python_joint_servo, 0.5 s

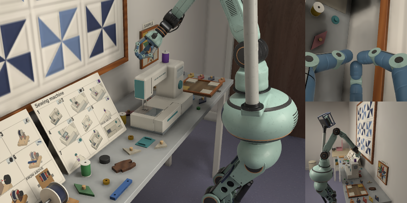R joints 13 15 118 75 44 -59, 513 54 298, 47 57 -68, 88 -32 34, 6, tips 0 -14 142, 9 5 140, -8 5 140. Torso joints 285. Base. Camera -349 1621 817, 41 -82 -39, -89 -45 0
arm.servo_j([0.219, 0.254, 2.052, 1.314, 0.774, -1.036])
arm.gripper.move(0.006)
arm.move_thumb(0.000, -0.014, 0.142)
arm.move_index(0.009, 0.005, 0.140)
arm.move_middle(-0.008, 0.005, 0.140)
torso.move(0.285)
base.move(0.000, 0.000, 0.000)

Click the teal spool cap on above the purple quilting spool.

arm.servo_j([0.118, 0.610, 1.728, 1.218, 0.869, -1.128])
arm.gripper.move(0.028)
arm.move_thumb(0.000, -0.022, 0.147)
arm.move_index(0.019, 0.011, 0.147)
arm.move_middle(-0.019, 0.011, 0.147)
